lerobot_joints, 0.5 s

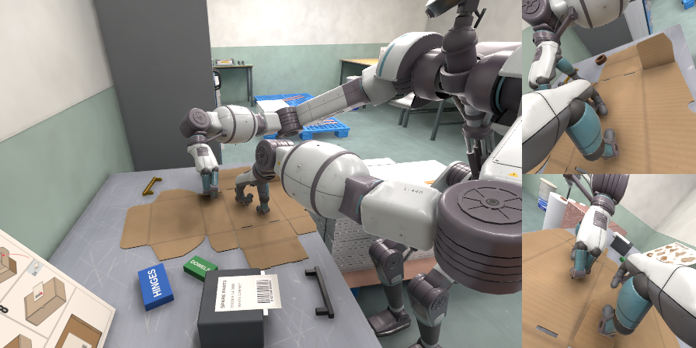R joints 80 42 -40 82 100 -80 -63, 780 -222 36, 2 18 -98, 6 98 19, 26, tips 24 26 133, 25 89 135, 9 54 93. L joints 105 25 -89 104 63 -52 19, 668 -152 2, 0 0 -100, -45 89 0, 20, tips 24 -30 133, 25 -86 134, 9 -54 91. Torso joints 375. Base. Camera 892 564 496, -30 -84 -44, -94 34 -2
{"right_j1.pos": 79.9, "right_j2.pos": 42.4, "right_j3.pos": -39.9, "right_j4.pos": 82.2, "right_j5.pos": 99.6, "right_j6.pos": -79.7, "right_j7.pos": -62.7, "right_grip.pos": 21, "right_thumb_x.pos": 24.0, "right_thumb_y.pos": 25.8, "right_thumb_z.pos": 133.2, "right_index_x.pos": 24.9, "right_index_y.pos": 89.3, "right_index_z.pos": 134.8, "right_middle_x.pos": 8.6, "right_middle_y.pos": 54.3, "right_middle_z.pos": 93.1, "left_j1.pos": 104.9, "left_j2.pos": 25.5, "left_j3.pos": -89.0, "left_j4.pos": 103.6, "left_j5.pos": 62.6, "left_j6.pos": -52.2, "left_j7.pos": 19.2, "left_grip.pos": 17, "left_thumb_x.pos": 24.1, "left_thumb_y.pos": -29.9, "left_thumb_z.pos": 132.7, "left_index_x.pos": 25.4, "left_index_y.pos": -86.0, "left_index_z.pos": 134.1, "left_middle_x.pos": 8.8, "left_middle_y.pos": -54.3, "left_middle_z.pos": 91.4, "t1.pos": 375.5, "forward.pos": 0.0, "left.pos": 0.0, "turn_left.pos": 0.0}

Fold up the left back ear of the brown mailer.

{"right_j1.pos": 78.6, "right_j2.pos": 49.1, "right_j3.pos": -38.6, "right_j4.pos": 95.3, "right_j5.pos": 93.3, "right_j6.pos": -74.0, "right_j7.pos": -43.3, "right_grip.pos": 6, "right_thumb_x.pos": 25.1, "right_thumb_y.pos": 38.6, "right_thumb_z.pos": 130.0, "right_index_x.pos": 26.4, "right_index_y.pos": 78.5, "right_index_z.pos": 131.8, "right_middle_x.pos": 8.6, "right_middle_y.pos": 53.3, "right_middle_z.pos": 89.1, "left_j1.pos": 107.0, "left_j2.pos": 34.4, "left_j3.pos": -85.1, "left_j4.pos": 103.0, "left_j5.pos": 84.0, "left_j6.pos": -48.8, "left_j7.pos": -8.7, "left_grip.pos": 24, "left_thumb_x.pos": 24.1, "left_thumb_y.pos": -24.6, "left_thumb_z.pos": 133.4, "left_index_x.pos": 24.9, "left_index_y.pos": -91.2, "left_index_z.pos": 135.4, "left_middle_x.pos": 8.8, "left_middle_y.pos": -54.3, "left_middle_z.pos": 93.1, "t1.pos": 375.9, "forward.pos": 0.0, "left.pos": 0.1, "turn_left.pos": 0.0}
